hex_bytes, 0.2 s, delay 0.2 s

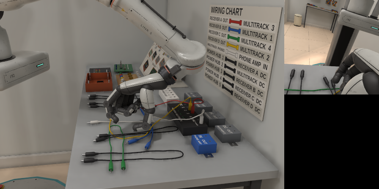R -55 367 728, -27 92 -27, -93 -17 33, 30, tips 23 30 160, 23 99 157, 9 62 106, -14 58 94, -30 56 84. Base. Camera 422, 0 34 94, 100 0 0

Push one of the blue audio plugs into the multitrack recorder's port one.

7A07107E989385182CE9A80D82F80A8037F0806800800800800800800800800800800800800
